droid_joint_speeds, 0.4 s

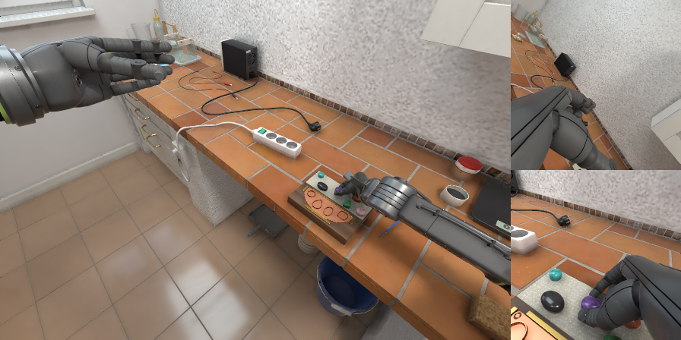R joints 24 60 -39 117 22 -62 103, 537 -277 43, 36 40 -85, 76 -65 2, 9, tips 15 23 105, 13 54 106, 5 37 62, -9 34 55, -18 33 50. L joints 68 59 -27 141 71 -59 130, 403 83 450, 15 -98 -11, -98 -16 11, 81, tips 13 10 103, 18 -89 104, 3 -89 105, -11 -90 102, -24 -88 86. Torso joints 730. Base. Camera 132 -5 543, 71 -5 -71, -7 -100 0

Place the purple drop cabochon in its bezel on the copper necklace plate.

[0.04, 0.08, 0.02, 0.04, 0.15, 0.07, -0.12, 1.00, -0.002, 0.009, -0.001, 0.001, -0.009, -0.002, 0.000, 0.000, -0.009, 0.000, 0.000, -0.008, 0.002, 0.000, -0.005, 0.00, 0.01, 0.01, 0.01, 0.01, 0.00, 0.01, 0.00, 0.000, 0.000, 0.000, 0.000, 0.000, 0.000, 0.000, 0.000, 0.000, 0.000, 0.000, 0.000, 0.000, 0.000, 0.000, 0.000, 0.000, 0.000, 0.000]
